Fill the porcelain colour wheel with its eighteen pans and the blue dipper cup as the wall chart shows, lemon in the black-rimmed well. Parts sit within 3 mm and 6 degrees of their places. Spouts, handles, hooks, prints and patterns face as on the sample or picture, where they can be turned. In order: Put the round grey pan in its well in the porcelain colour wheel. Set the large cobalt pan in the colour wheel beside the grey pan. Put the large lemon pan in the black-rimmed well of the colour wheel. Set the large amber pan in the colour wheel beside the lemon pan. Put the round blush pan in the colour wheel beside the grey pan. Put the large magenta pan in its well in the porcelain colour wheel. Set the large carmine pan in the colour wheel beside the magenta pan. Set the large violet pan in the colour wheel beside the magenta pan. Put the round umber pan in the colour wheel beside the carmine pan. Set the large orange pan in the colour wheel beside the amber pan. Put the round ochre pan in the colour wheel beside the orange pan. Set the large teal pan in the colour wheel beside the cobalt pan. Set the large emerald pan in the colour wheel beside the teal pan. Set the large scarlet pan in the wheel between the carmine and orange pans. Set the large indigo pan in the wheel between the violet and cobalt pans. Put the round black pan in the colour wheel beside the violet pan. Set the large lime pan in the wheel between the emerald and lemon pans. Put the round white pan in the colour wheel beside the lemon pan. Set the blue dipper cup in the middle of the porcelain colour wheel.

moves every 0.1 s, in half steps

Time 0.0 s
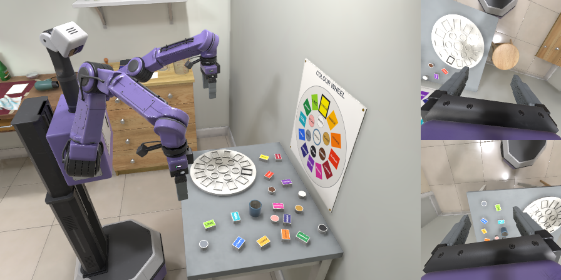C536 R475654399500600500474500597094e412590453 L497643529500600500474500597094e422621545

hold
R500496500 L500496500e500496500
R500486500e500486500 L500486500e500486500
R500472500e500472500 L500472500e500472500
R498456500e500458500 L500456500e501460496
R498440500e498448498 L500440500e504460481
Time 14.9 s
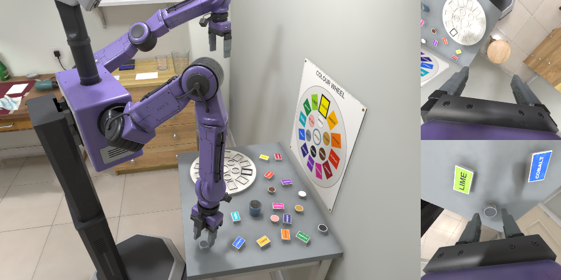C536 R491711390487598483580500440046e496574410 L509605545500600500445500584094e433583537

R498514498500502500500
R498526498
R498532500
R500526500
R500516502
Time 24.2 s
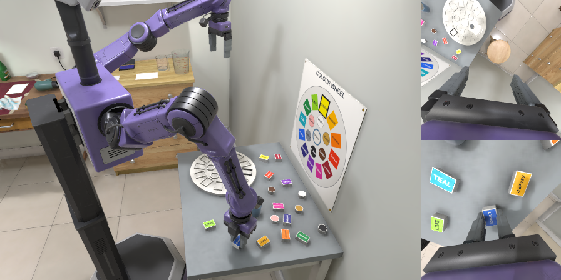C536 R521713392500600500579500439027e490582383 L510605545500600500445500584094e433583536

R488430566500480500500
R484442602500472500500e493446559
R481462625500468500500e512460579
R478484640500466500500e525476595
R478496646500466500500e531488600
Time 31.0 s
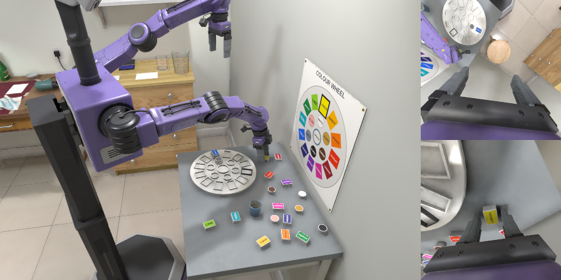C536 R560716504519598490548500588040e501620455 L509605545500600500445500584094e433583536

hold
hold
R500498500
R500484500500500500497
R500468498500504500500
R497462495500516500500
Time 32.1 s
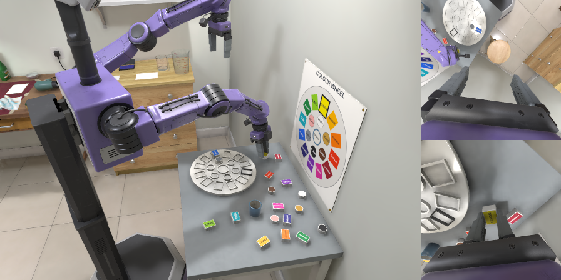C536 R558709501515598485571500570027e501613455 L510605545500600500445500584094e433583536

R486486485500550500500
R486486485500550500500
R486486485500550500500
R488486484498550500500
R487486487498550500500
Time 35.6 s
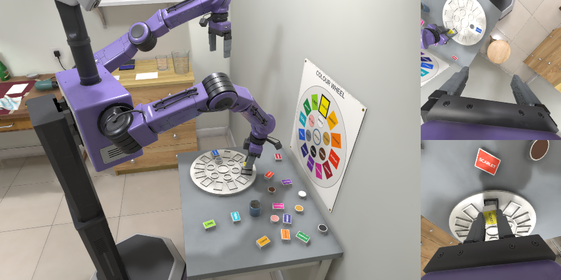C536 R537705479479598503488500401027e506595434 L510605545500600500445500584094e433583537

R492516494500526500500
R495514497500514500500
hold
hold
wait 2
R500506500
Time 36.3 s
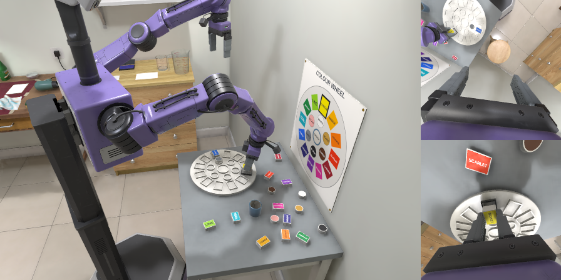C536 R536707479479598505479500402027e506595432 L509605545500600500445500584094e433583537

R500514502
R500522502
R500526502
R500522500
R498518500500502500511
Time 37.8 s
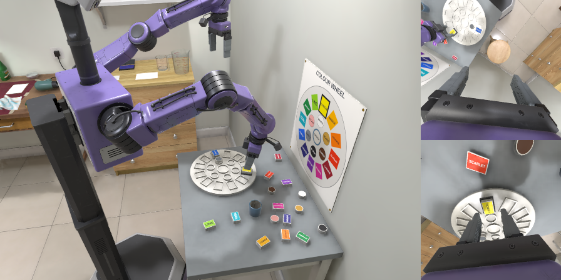C536 R537702476480598504481500402044e505592430 L509605546500600500445500584094e433583537

R506484388498474492500
R508494369498470492500
R508498361498468492500
R507500359500468492500
R505500359500466492500e481478414
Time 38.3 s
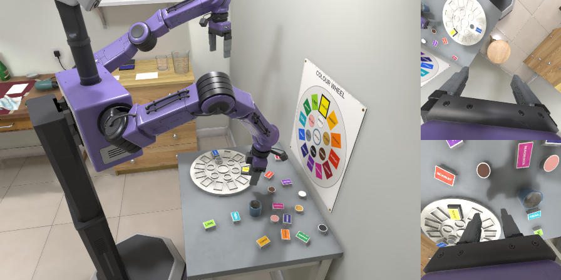C536 R538700449485599500502501400044e503586413 L510605545500600500445500584094e433583537

R505502359500466490500
R507500359500466490500
R507500359500468490500
R507500359500468492500
R507502359500468492500e464496420
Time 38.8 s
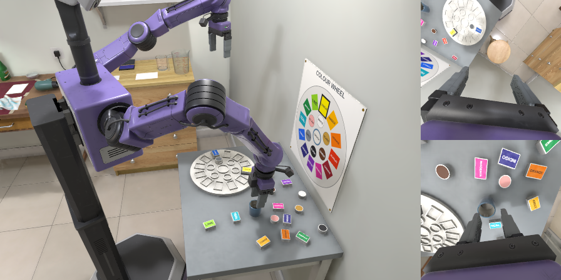C536 R540700421492600499525501403044e497583395 L509605545500600500445500584094e432583537

R508502361502468491500e461500425
R509508365502468491500e461506429
R506528380502468491500
R506552400502468491500
R504564427501474494500
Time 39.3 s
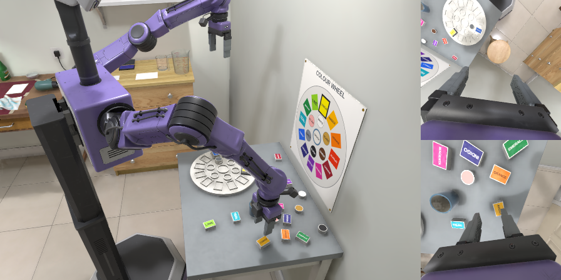C536 R541705396498600500546501411044e491585380 L509605545500600500445500584094e433583536

R504558454501482494500
R503538475
R500518490500496498500
hold
R500500500
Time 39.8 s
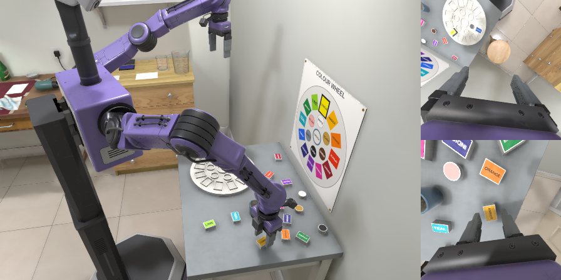C536 R541712392500600500551500414044e491591376 L509605545500600500445500584094e433583536

hold
hold
R500514502
R498526502
R498530502
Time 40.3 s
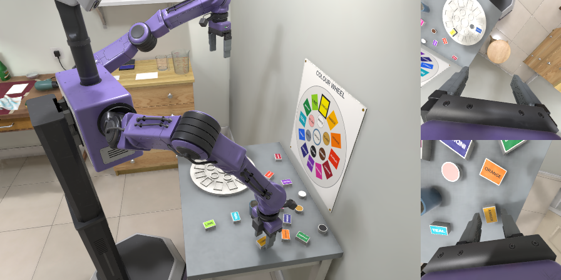C536 R542714392500600500551500414044e492592377 L509605545500600500445500584094e433583536

R498526500
hold
hold
R500502500
R500500500500500500480
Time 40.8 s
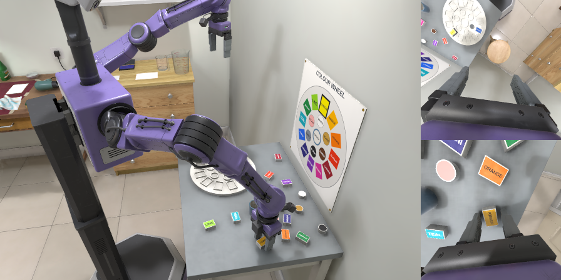C536 R541717392500600500551500414042e493595376 L509605545500600500445500584094e433583536

hold
hold
hold
R500496500500500500497
R498482500
R498462500
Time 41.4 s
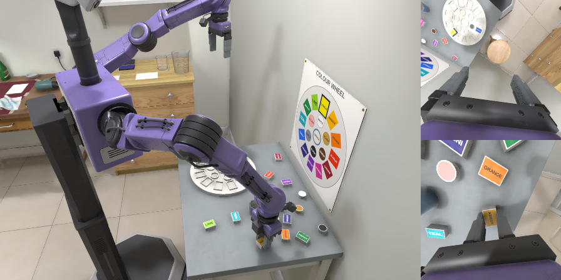C536 R542716392500600500551500414027e493595376 L510605545500600500445500584094e433583536

R498440500
R498424502
R499420504500498500500e474438514
R498424509500492500500e481440523
R496446526500480500500e490452527
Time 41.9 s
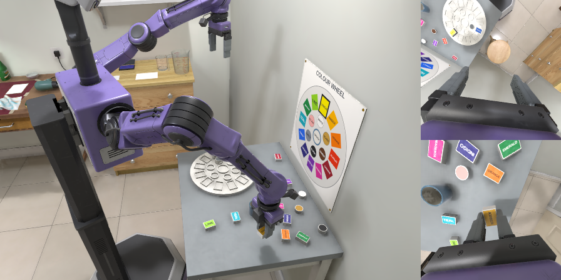C536 R541701393500600500553500415027e488584378 L509605545500600500445500584094e433583536

R494470544500468500500
R489490562500458500500
R489498568500452500500
R490500572500450502500
R490500574500450500500
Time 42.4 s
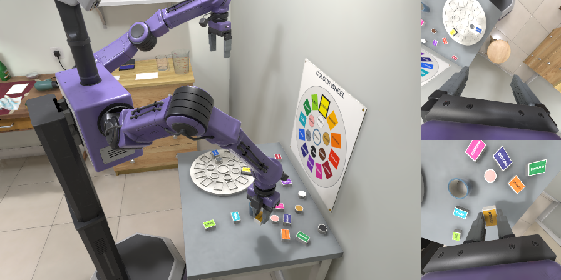C536 R540699405500600500576500435027e489580382 L510605545500600500445500584094e433583537

R488500574500450500500
R488500574500452500500
R488498574502452500500
R488498572502452500500e517500529
R488498572502450500500
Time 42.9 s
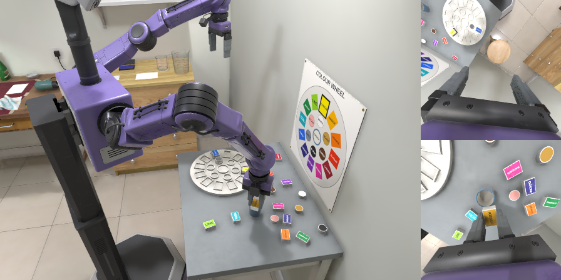C536 R537699420500600500593500464027e492581387 L510605545500600500445500584094e433583537

R490500572500450500500
R488500574500450500500e518508525
R488500574500452500500e520512524
R488500574500452500500e518512527
R490500574500452500500e520508532
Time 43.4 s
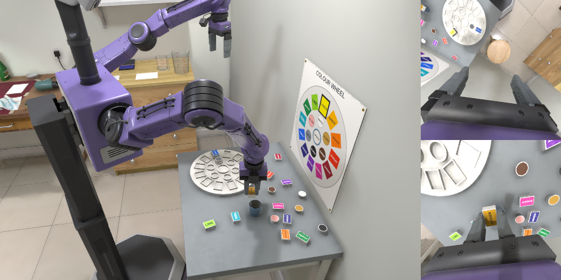C536 R535699435500600499600500498027e496582393 L510605545500600500445500584094e433583537

R490500572500450500500e519508537
R488498572502450502500e517506537
R488498572502450502500e515504540
R488498574502450502500e515508542
R490500574500452500500e516508544
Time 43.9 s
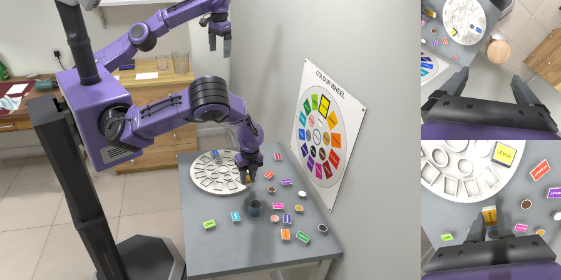C536 R533699450500600500594500533027e500583401 L509605545500600500445500584094e433583536

R490502572500452500500e516510544
R491510568500452500500
R489520562500450500500
R492530555502450500500
R492536547502452500500
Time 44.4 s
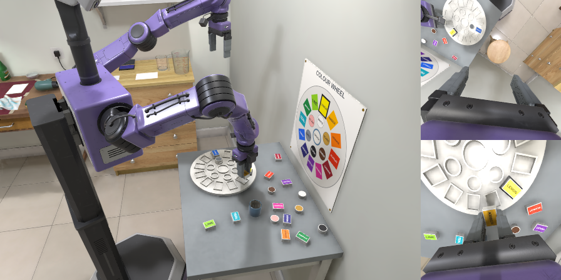C536 R531702463500600500578500563027e503586411 L509605545500600500445500584094e433583537

R494538536502462500500
R495536524500474500500
R497526513500486500500
hold
hold
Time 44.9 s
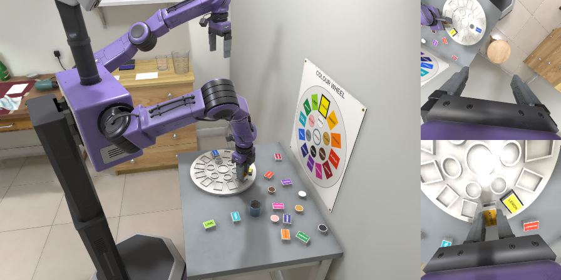C536 R530708467500600500567500574027e506591416 L510605545500600500445500584094e433583537

hold
hold
R500506500
R500514500
R500522500
R500524500
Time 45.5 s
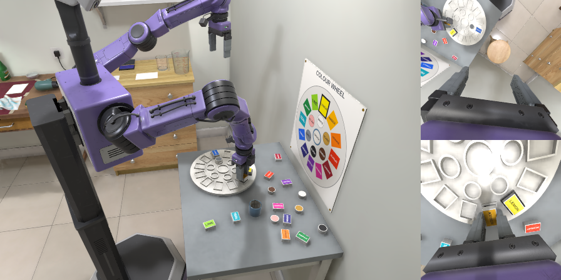C536 R530710467500600500567500574027e506592416 L509605545500600500445500584094e433583537

R500522500
R498518500502500500511
hold
hold
hold
R500498500
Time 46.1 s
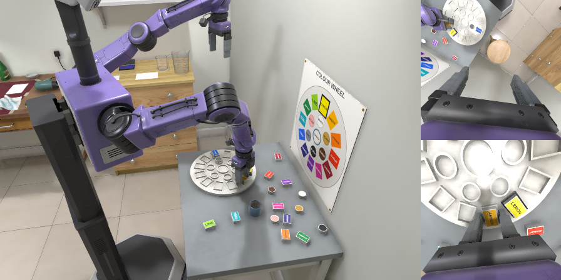C536 R530713467500600501567500574038e507594417 L509605545500600500445500584094e433583537

R500482500
R500462500
R501440496498498500500e484460483
R506430488498496500508
R521444458498488500500
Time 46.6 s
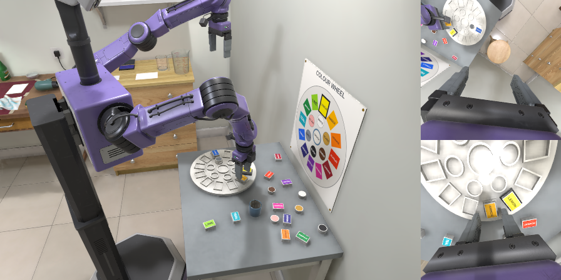C536 R531704466500600500566500575046e505589414 L509605545500600500445500584094e433583537

R538466424500482500500
R554486392500474500500
R560496376500470500500
R565500369500468500500e481512416
R565500369500468500500e481518422
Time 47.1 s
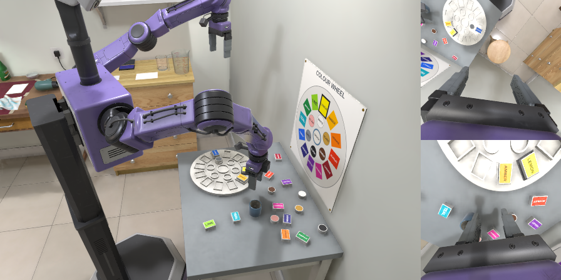C536 R542701444500600501551500586046e502589398 L510605545500600500445500584094e433583537

R563500369498468500500
R563504371498468498500
R558526383498468498500
R551548398498468498500
R535562427498474500500
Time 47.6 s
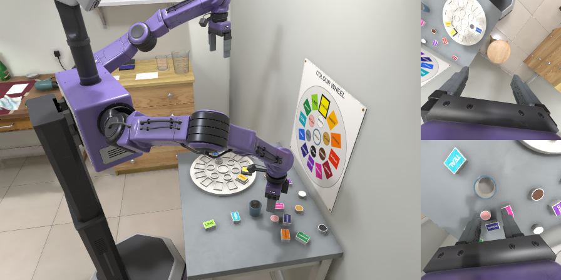C536 R553705420500600500531500595046e499596385 L509605545500600500445500584094e433583536

R524558452500482500500
R513538477500490500500
hold
R502504498
hold
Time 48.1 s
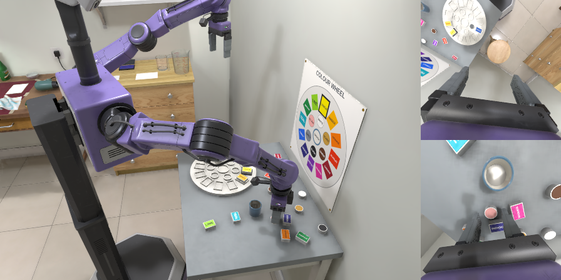C536 R556712416500600500525500597046e501602384 L510605545500600500445500584094e433583536

hold
hold
R498514500
R498526500
R498532500
R500526500
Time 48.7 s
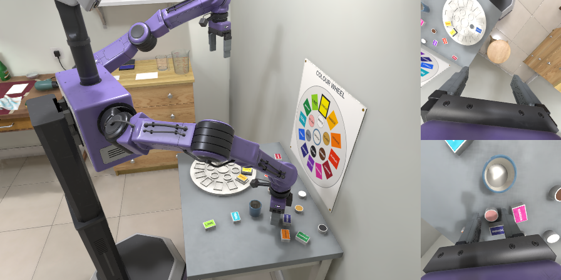C536 R555715416500600500525500597046e501603385 L509605545500600500445500584094e433583536

R500516500
hold
hold
R498500500500500500480
hold
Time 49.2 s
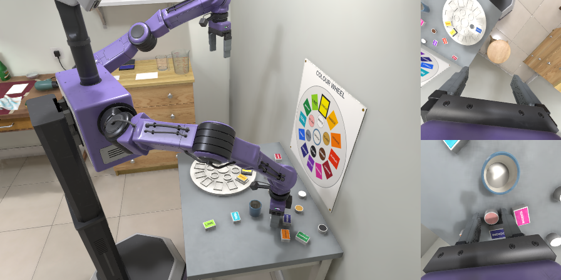C536 R555717415500600500525500597044e502604386 L509605545500600500445500584094e433583536

hold
hold
R500496500
R500480500500500500497
R500460500
R500438500e482462486
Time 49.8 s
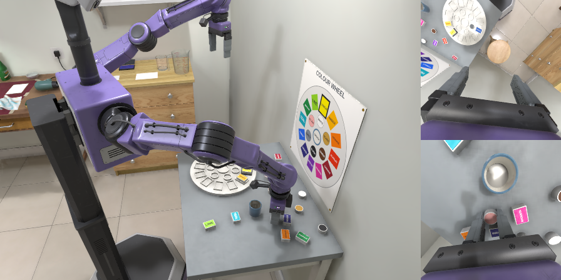C536 R555714416500600500525500597029e501603385 L510605545500600500445500584094e433583536

R498422502
R494418512
R488426527
R474450559
R457474594
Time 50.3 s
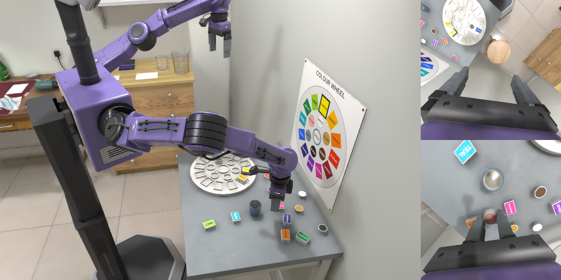C536 R554700419500600500525500597029e497595383 L509605545500600500445500584094e432583537

R445490621
R440498634e522472569
R438498637
R437500637
R437500637
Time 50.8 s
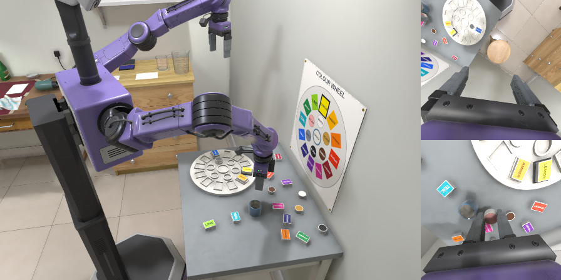C536 R544699442500600500525500597029e501589396 L510605545500600500445500584094e433583537

R437500637
R437500639e514490597
R437500639e511494602
R437500639e505496605
R438502637
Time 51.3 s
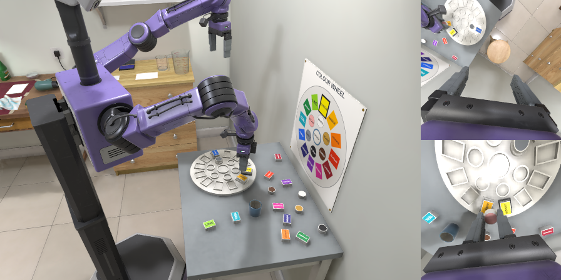C536 R530699472500600499525501597029e504588416 L510605545500600500445500584094e433583536

R443518628
R449536612
R461550583
R475550555
R488536527
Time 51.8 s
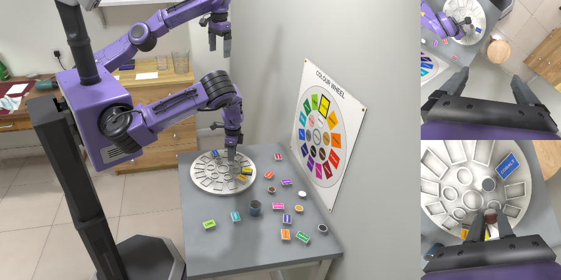C536 R520705493500600499525501597029e505593434 L509605546500600500445500584094e433583536

R496518511
hold
hold
hold
hold
R502508500
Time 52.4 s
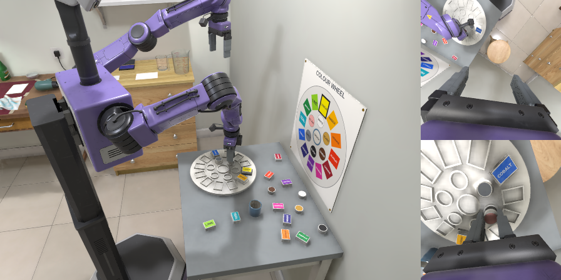C536 R520708495500600500525500597029e505595435 L509605545500600500445500584094e433583536

R502514500
R500522500
R500526500
R500524500
R500518500500500498511
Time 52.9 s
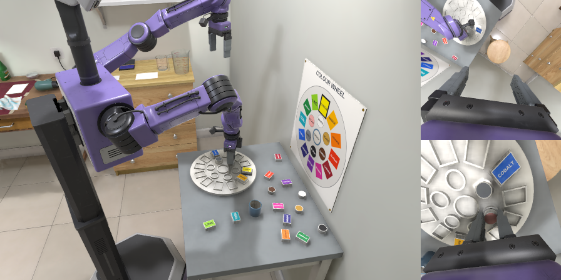C536 R520712495500600500525500597029e506598437 L509605545500600500445500584094e433583536

R500510500
hold
hold
R500498500
R500484500
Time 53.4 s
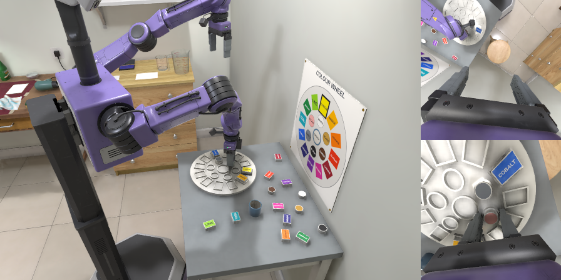C536 R520713495501600500525500597040e506598437 L509605545500600500445500584094e433583536

R505468493
R518462469500498500500e499470467
R538466440500496500503e502472446
R554478412500494502500e507480429
R567488397500492502500e510494416
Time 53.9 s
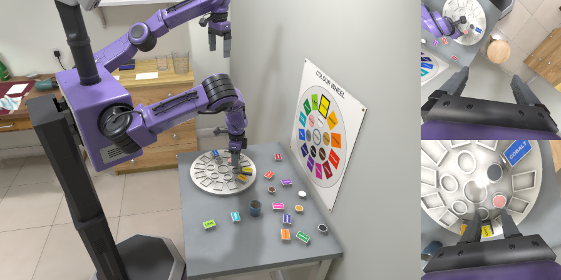C536 R526707485500600500523500597043e506594430 L509605545500600500445500584094e433583536

R571496388500492500500e509500412
R575500385500492500500e505506413
R575500385500492500500
R573500385498492500500
R573500385498492500500
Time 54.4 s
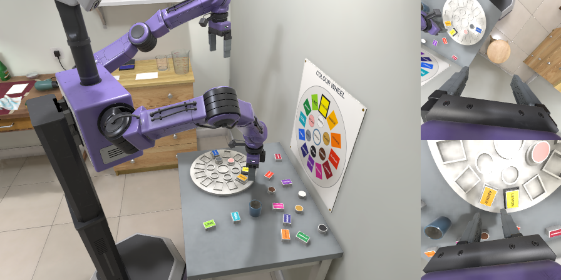C536 R541707462500600500517500599043e507595412 L509605545500600500445500584094e433583536

R573500385498492500500
R575500385500492500500
R573502385500492498500e493520442
R570508390500492498500e496524454
R565518397498492498500e496526466
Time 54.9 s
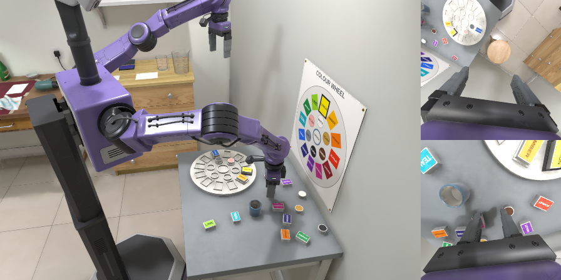C536 R556707439500600501511499599043e506599398 L510605545500600500445500584094e433583536

R549526419498494500500
R535530445
R518522471500498500500
hold
hold
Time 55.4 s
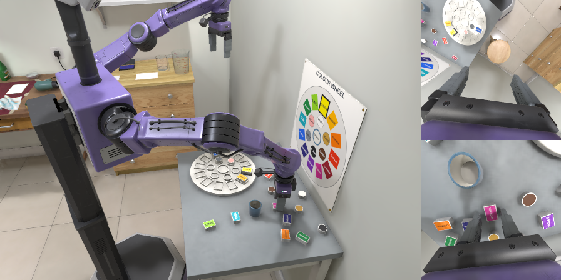C536 R562712430500600500509500600043e506604396 L510605545500600500445500584094e433583537

R500500500
hold
hold
R500514502
R500526500
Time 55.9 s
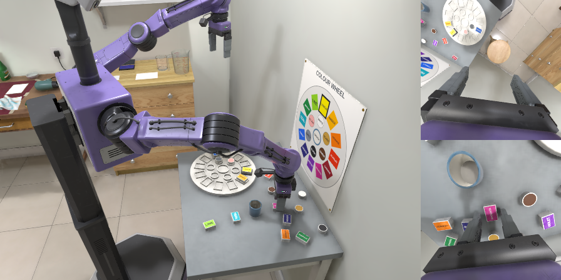C536 R562713430500600500509500600043e506604396 L510605545500600500445500584094e433583537

R500530500
R500526500
hold
hold
hold
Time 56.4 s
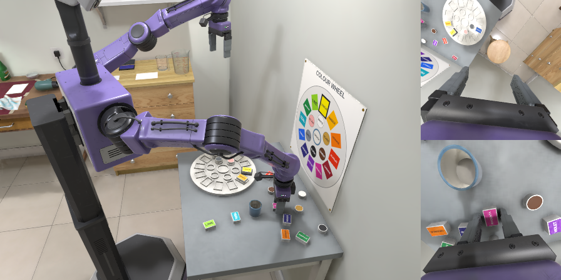C536 R562717430500600500509500600043e507607397 L510605545500600500445500584094e433583537

R498500500500500500481
hold
R500500500
R500500500
R500496500
R500480500
R500460500
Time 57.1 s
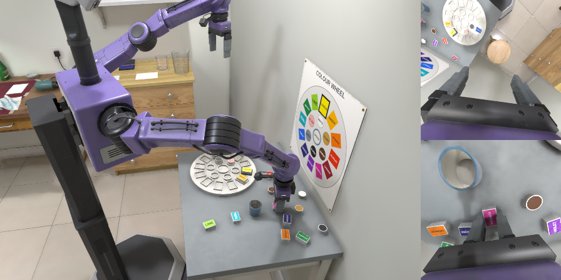C536 R562716430500600500509500600027e507607397 L510605545500600500445500584094e433583537

R500436500
R496420501
R487418507500498500500
R471426517500496500500e480450482
R441450538500490500500
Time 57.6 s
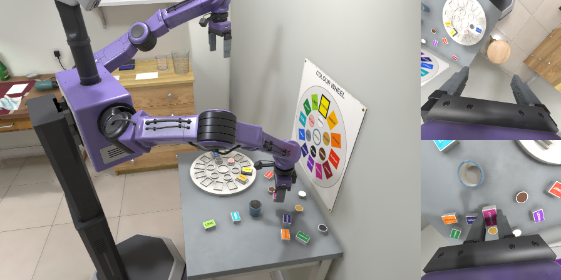C536 R560702431500600501508499600027e503599392 L509605545500600500445500584094e433583537

R408474556498486500500
R382492569498482500500
R372498576500482500500
R368498579500482502500
R368500579500482502500e496466530
